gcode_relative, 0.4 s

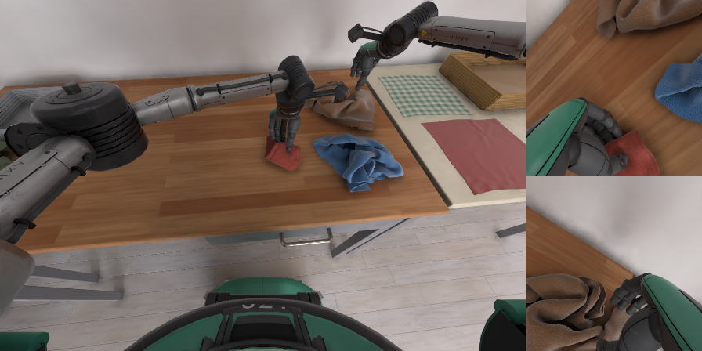R 730 -299 919, 8 -1 -100, 99 -8 9, 50, tips 15 15 125, 21 79 125, 4 79 125, -13 80 122, -28 82 110. L 526 -74 838, -35 1 -94, -94 -3 35, 20, tips 15 -29 124, 21 -64 126, 4 -65 125, -12 -65 122, -27 -67 109. Base. Head 0 49. Camera 138 0 1266, 55 0 -84, 0 -100 0

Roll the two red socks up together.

T1 G91 G1 X0.0 Y0.0 Z0.0 A0.0 B0.0 C0.0 S49.9
T2 G91 G1 X2.9 Y0.3 Z-0.6 A-0.1 B-7.2 C-0.4 S26.8
T2 M100 (thumb) -0.2 2.4 -0.1
T2 M100 (index) 0.0 -2.8 0.0
T2 M100 (middle) 0.0 -2.8 0.0
T2 M100 (ring) 0.0 -2.7 0.0
T2 M100 (little) 0.0 -3.0 0.0
